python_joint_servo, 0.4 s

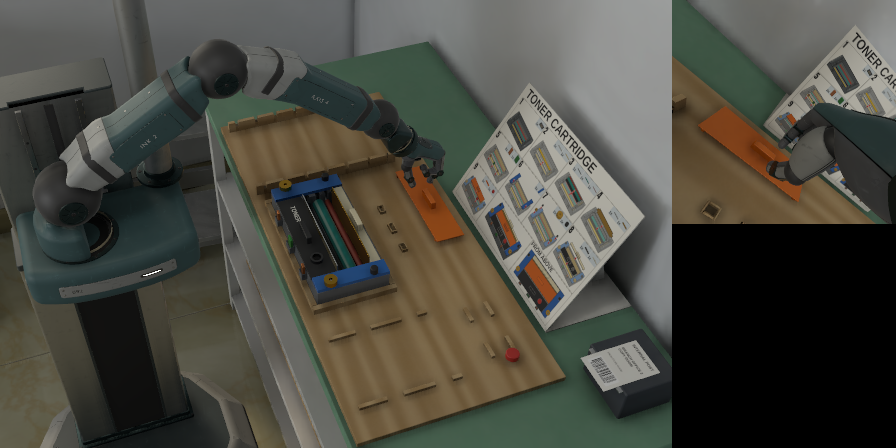R joints -92 51 78 15 3, 24 698 97, -3 -1 -100, 1 100 -1, 13, tips 15 27 124, 15 67 125, 7 44 74. Torso joints 674. Base. Camera 1295 45 1386, -66 24 -71, 34 94 0
arm.servo_j([-1.599, 0.892, 1.359, 0.257, 0.046])
arm.gripper.move(0.013)
arm.move_thumb(0.015, 0.027, 0.124)
arm.move_index(0.015, 0.067, 0.125)
arm.move_middle(0.007, 0.044, 0.074)
torso.move(0.674)
base.move(0.000, 0.000, 0.000)

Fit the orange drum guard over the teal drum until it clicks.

arm.servo_j([-1.605, 0.980, 1.238, 0.271, 0.056])
